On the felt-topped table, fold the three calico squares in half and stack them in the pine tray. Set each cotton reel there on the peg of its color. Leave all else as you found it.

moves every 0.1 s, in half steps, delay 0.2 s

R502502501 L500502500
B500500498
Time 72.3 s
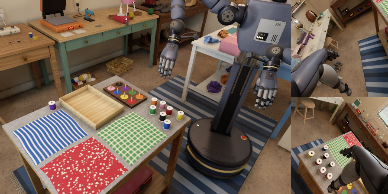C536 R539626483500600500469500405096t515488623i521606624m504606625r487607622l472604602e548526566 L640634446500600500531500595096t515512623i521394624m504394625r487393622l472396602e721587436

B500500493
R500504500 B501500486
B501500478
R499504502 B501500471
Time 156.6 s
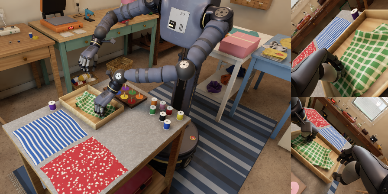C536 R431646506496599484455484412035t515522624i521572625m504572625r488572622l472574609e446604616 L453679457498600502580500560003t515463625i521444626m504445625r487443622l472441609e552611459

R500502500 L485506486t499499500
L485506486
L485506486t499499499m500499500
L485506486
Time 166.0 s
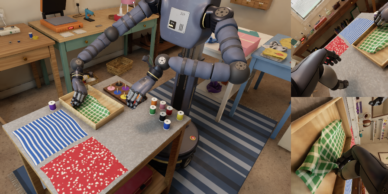C536 R417678468464582455574495433002t515536625i521554626m504552626r488556622l473557609e452616569 L498646441491600498578509562063t515492624i521415626m504415625r487415622l472412609e600598435

Rt500507499r500495500l500495500
Ri499497499m500499500r500495500l500495500
R501504498t501513496i499493498m500498499l500497500
Rt502520493i498489496m501496498
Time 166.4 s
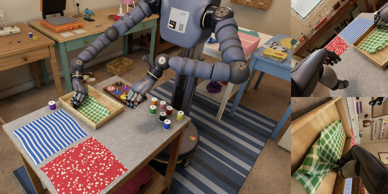C536 R417678468464582455574495433000t515538625i522551626m504547625r488549622l472550609e452616569 L498646441491600498578509562063t515492624i521415626m504415625r487415622l472412609e600598435

Rt501516494i499490496
Rt501514495i499491497m500498499
hold
R500502500
hold
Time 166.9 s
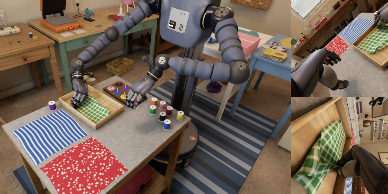C536 R418679468464582455574495433000t515539625i521551626m504544624r488547622l472549609e452616568 L498646441491600498578509562063t515492624i521415626m504415625r487415622l472412609e600598435

hold
R500498500 L502502501
R501490502t502515495 L502500501
R501484502i499491497 L504498499499500502500
R501480502500502500500t502516494i499490496m500499499 L504498499
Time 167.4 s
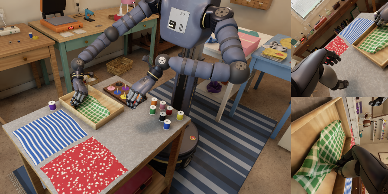C536 R418678468464582455574495433000t515539625i521551626m504545624r488547622l472549609e452616569 L498646441491600498578509562063t515492624i521415626m504415625r487415622l472412609e600598435

R503474503500504500500m500498499 L506498500501500502500
R505470503500504500500t502516494 L509496498501500502500
R505466503500504500500t502516494 L509496498501500504500
R507460504500506500500t502516494 L509494498
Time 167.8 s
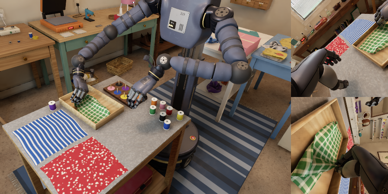C536 R418673469463582456573495431000t515540625i522552626m504545624r488547622l472549609e450615572 L499645440489599498578510562063t515492624i521415626m504415625r487415622l472412609e602598435

R507454504500510500500t502517494i498488496 L511494499501500504500
R509452505498512499500m501498499 L511492499501500504500
R512448503498512499500e476466527 L513492499501500504500
R514446502501514498500t503518493i499488495 L513492497501500504500
